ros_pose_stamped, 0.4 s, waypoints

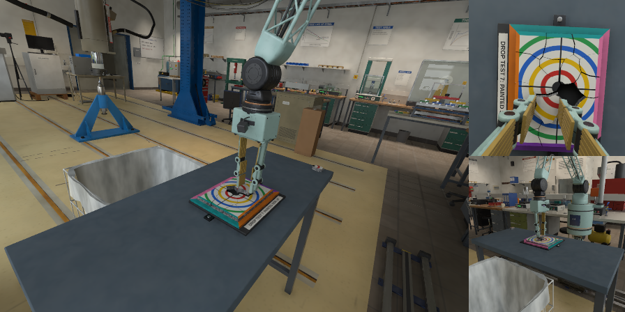R 752 21 914, 0 0 -100, 100 -6 0, 41. Camera 423 563 1258, 54 -75 -37, -78 -62 9
pose: {position: {x: 0.7520, y: 0.0213, z: 0.9138}, orientation: {x: -0.729, y: -0.684, z: -0.001, w: 0.002}}
gripper: {position: 0.0409}

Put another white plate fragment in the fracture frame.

pose: {position: {x: 0.7515, y: 0.0214, z: 0.9032}, orientation: {x: -0.729, y: -0.685, z: -0.001, w: 0.001}}
gripper: {position: 0.0317}
